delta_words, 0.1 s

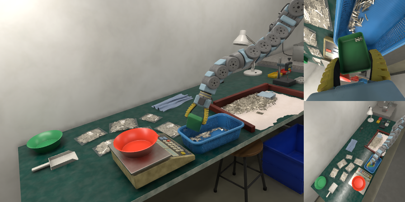R 155 601 1133, -46 86 -22, 83 34 -44, 76. Base. Camera 1503, -5 37 93, 99 13 0

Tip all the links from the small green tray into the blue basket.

R right 5 down 14 near 7 tipnear 6 cw 7 tipleft 2 close 10 B500500500
